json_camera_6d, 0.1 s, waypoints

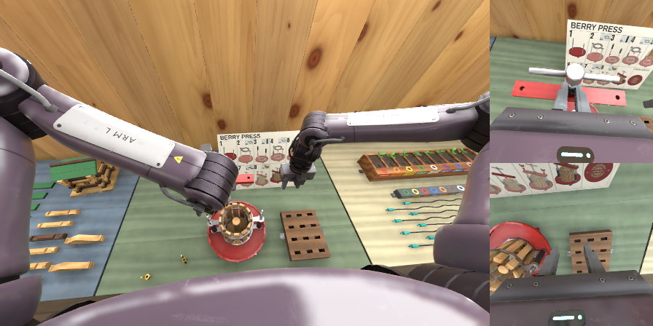R 179 88 639, 0 62 79, 100 -6 5, 44. L -85 38 534, -5 -12 99, 100 -5 4, 11. Base. Camera 779, 0 -62 -79
{"right": {"position": [0.179, 0.088, 0.639], "rotation": [-0.079, -0.785, 0.614, 0.997, -0.060, 0.052], "gripper": 0.044}, "left": {"position": [-0.085, 0.038, 0.534], "rotation": [-0.049, -0.991, -0.122, 0.998, -0.055, 0.041], "gripper": 0.011}, "base": [0.000, 0.000, 0.000]}

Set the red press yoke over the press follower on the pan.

{"right": {"position": [0.178, 0.087, 0.641], "rotation": [-0.080, -0.780, 0.621, 0.997, -0.060, 0.053], "gripper": 0.044}, "left": {"position": [-0.086, 0.036, 0.535], "rotation": [-0.051, -0.991, -0.122, 0.997, -0.057, 0.043], "gripper": 0.000}, "base": [-0.066, -0.033, 0.000]}
